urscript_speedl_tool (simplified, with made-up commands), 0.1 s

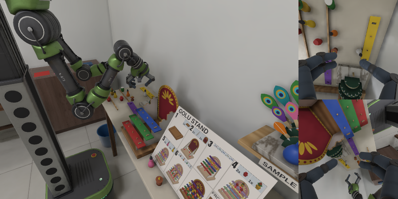R -51 373 771, -3 94 34, -100 0 -10, 46, tips 0 -32 129, 12 31 130, -12 31 130. L -100 516 1182, -3 100 -1, 88 3 48, 49, tips 0 33 130, 12 -32 131, -12 -32 132. Base. Camera 666, 0 51 86, 100 1 0

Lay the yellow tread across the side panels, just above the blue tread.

right: speedl(in_tool([0.000, 0.000, 0.000, 0.00, 0.00, 0.00]), a=5)
right: rq_move(160)
right: set_thumb([0.000, 0.000, 0.000])
right: set_index([0.000, 0.000, 0.000])
right: set_middle([0.000, 0.000, 0.000])
left: speedl(in_tool([0.000, 0.000, 0.000, 0.00, 0.00, 0.00]), a=5)
left: rq_move(157)
left: set_thumb([0.000, 0.000, 0.000])
left: set_index([0.000, 0.000, 0.000])
left: set_middle([0.000, 0.000, 0.000])
set_base([-0.016, 0.145, 0.00])
